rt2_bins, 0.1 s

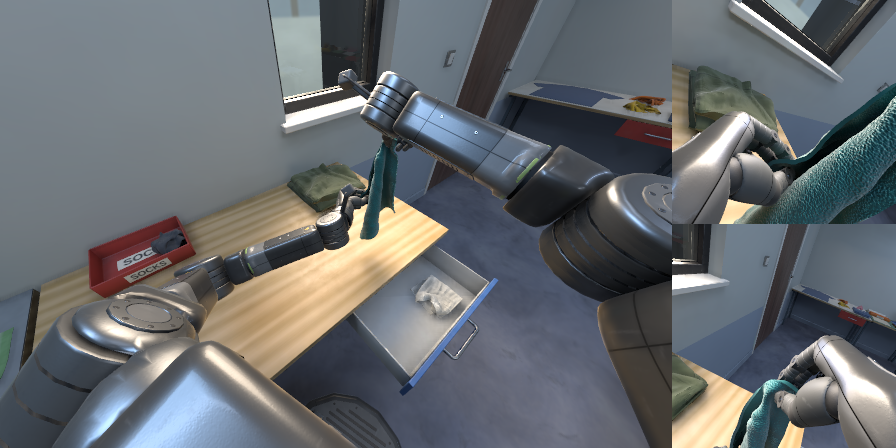R 601 200 1197, 38 28 -88, 92 -25 31, 0, tips 13 47 122, 19 57 125, 4 56 125, -13 51 122, -27 53 109. L 605 241 1009, 84 -45 -30, -47 -88 0, 0, tips 15 -44 122, 21 -57 125, 4 -54 124, -13 -52 121, -27 -54 109. Base. Head 30 44. Camera 68 44 1443, 62 36 -70, 50 -87 0

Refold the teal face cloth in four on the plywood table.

0 128 128 128 128 128 128 255 128 128 128 128 128 128 128 128 128 128 128 128 128 128 128 128 128 128 128 128 128 255 128 128 128 128 128 128 128 129 128 128 128 128 128 129 128 128 128 128 128 128
